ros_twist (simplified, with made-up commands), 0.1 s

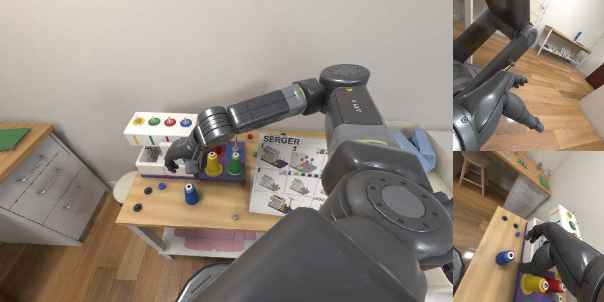R 385 -139 956, 0 -1 -100, 81 59 0, 54, tips 15 12 124, 24 81 125, 7 81 125, -10 40 66, -21 39 60. L -82 334 539, -77 44 -47, 51 86 -3, 96, tips 15 12 123, 21 -106 124, 4 -106 125, -13 -107 122, -28 -104 102. Base. Head -37 49. Camera 60 -48 1418, 51 -40 -76, -61 -80 1

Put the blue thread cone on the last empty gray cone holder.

right_twist: {linear: {x: -0.007, y: 0.007, z: -0.167}, angular: {x: 0.01, y: 0.04, z: 0.27}}
right_gripper: {position: 0.055}
right_thumb: {thumb_x: 0.000, thumb_y: 0.000, thumb_z: 0.000}
right_index: {index_x: 0.000, index_y: 0.000, index_z: 0.000}
right_middle: {middle_x: 0.000, middle_y: 0.000, middle_z: 0.000}
right_ring: {ring_x: 0.000, ring_y: 0.000, ring_z: 0.000}
right_little: {little_x: 0.000, little_y: 0.000, little_z: 0.000}
left_twist: {linear: {x: 0.000, y: 0.000, z: 0.000}, angular: {x: 0.00, y: 0.00, z: 0.00}}
left_gripper: {position: 0.096}
left_thumb: {thumb_x: 0.000, thumb_y: 0.000, thumb_z: 0.000}
left_index: {index_x: 0.000, index_y: 0.000, index_z: 0.000}
left_middle: {middle_x: 0.000, middle_y: 0.000, middle_z: 0.000}
left_ring: {ring_x: 0.000, ring_y: 0.000, ring_z: 0.000}
left_little: {little_x: 0.000, little_y: 0.000, little_z: 0.000}
cmd_vel: {linear: {x: 0.000, y: 0.000}, angular: {z: 0.00}}
head: {pan: 0.00, tilt: 0.00}
